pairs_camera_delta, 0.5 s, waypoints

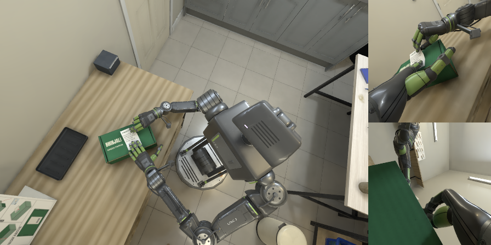R -282 36 927, -90 41 13, -2 26 -97, 0, tips 15 41 124, 24 52 125, 8 50 125, -10 43 56, -22 42 51. L -211 196 958, -19 13 97, 58 81 0, 83, tips 115 -55 47, 27 -147 93, 3 -160 94, -18 -150 92, -40 -123 85. Base. Camera 1885, 9 -32 -94

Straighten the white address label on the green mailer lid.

R: position x=+4 y=+0 z=+0 rotation rx=-0.3 ry=+1.1 rz=+2.6 thumb thumb_x=-1 thumb_y=+19 thumb_z=-8 index index_x=-2 index_y=-8 index_z=-3 middle middle_x=-3 middle_y=-11 middle_z=-6 ring ring_x=+0 ring_y=+0 ring_z=+0 little little_x=+1 little_y=+0 little_z=+0 | L: position x=+0 y=+0 z=-1 rotation rx=-1.2 ry=+1.2 rz=-0.6 grip=-2 thumb thumb_x=+0 thumb_y=+0 thumb_z=+0 index index_x=-1 index_y=-1 index_z=-2 middle middle_x=+2 middle_y=+6 middle_z=+7 ring ring_x=+0 ring_y=+0 ring_z=+0 little little_x=+1 little_y=+1 little_z=+2 | base forward=+0 left=+0 turn_left=+0.0
